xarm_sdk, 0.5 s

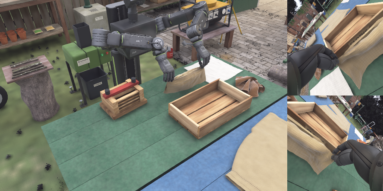R 549 -117 142, -1 0 -100, 100 -8 -1, 0, tips 16 44 100, 20 54 107, 3 42 103, -10 41 102, -23 43 92. L 566 122 142, -1 0 -100, -100 7 1, 0, tips 17 -44 100, 18 -53 106, 4 -40 102, -10 -42 102, -24 -43 92. Base. Camera 1368 -839 858, -67 44 -60, 59 80 -6
right.set_servo_cartesian([549.1, -117.2, 142.4, -179.5, 0.0, 85.5])
right.set_gripper_position(0)
right.move_thumb(16.2, 43.8, 100.3)
right.move_index(19.6, 53.8, 106.6)
right.move_middle(3.3, 42.2, 103.3)
right.move_ring(-10.4, 41.1, 102.4)
right.move_little(-23.5, 42.7, 92.1)
left.set_servo_cartesian([566.4, 121.8, 142.0, 179.5, -0.1, -94.0])
left.set_gripper_position(0)
left.move_thumb(17.1, -44.3, 100.1)
left.move_index(17.9, -53.3, 106.0)
left.move_middle(4.3, -40.5, 102.1)
left.move_ring(-10.4, -41.9, 102.5)
left.move_little(-23.6, -42.7, 91.5)
base.move(0.0, 0.0, 0.0)

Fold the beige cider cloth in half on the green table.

right.set_servo_cartesian([574.9, -116.7, 156.3, -179.7, 0.0, 85.5])
right.move_thumb(22.2, 80.0, 64.9)
right.move_index(15.1, 16.9, 86.1)
right.move_middle(4.3, 31.0, 96.7)
right.move_little(-23.2, 43.3, 92.1)
left.set_servo_cartesian([590.7, 121.7, 155.9, 179.6, -0.1, -93.7])
left.move_thumb(22.4, -79.5, 65.1)
left.move_index(16.1, -18.2, 86.6)
left.move_middle(4.2, -32.2, 96.5)
left.move_little(-23.5, -42.7, 91.5)
base.move(0.0, 0.1, 0.0)
